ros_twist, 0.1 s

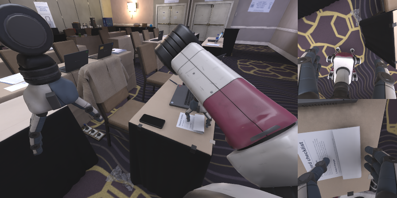R 457 -589 26, -14 -8 -99, -87 -47 16, 85, tips 0 -53 145, 23 50 147, 0 50 147, -23 50 147. L 530 -22 270, 0 0 -100, 0 -100 0, 126, tips 0 76 145, 23 -74 147, 0 -74 147, -23 -74 147. Camera 218 -53 520, 67 -50 -55, -60 -80 0

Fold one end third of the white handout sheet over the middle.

right_twist: {linear: {x: 0.007, y: 0.001, z: -0.001}, angular: {x: 0.00, y: 0.00, z: 0.00}}
right_gripper: {position: 0.074}
right_thumb: {thumb_x: 0.000, thumb_y: -0.015, thumb_z: 0.000}
right_index: {index_x: 0.000, index_y: -0.020, index_z: 0.000}
right_middle: {middle_x: 0.000, middle_y: -0.020, middle_z: 0.000}
right_ring: {ring_x: 0.000, ring_y: -0.020, ring_z: 0.000}
left_twist: {linear: {x: 0.000, y: -0.001, z: 0.000}, angular: {x: 0.00, y: 0.00, z: 0.00}}
left_gripper: {position: 0.126}
left_thumb: {thumb_x: 0.000, thumb_y: 0.000, thumb_z: 0.000}
left_index: {index_x: 0.000, index_y: 0.000, index_z: 0.000}
left_middle: {middle_x: 0.000, middle_y: 0.000, middle_z: 0.000}
left_ring: {ring_x: 0.000, ring_y: 0.000, ring_z: 0.000}
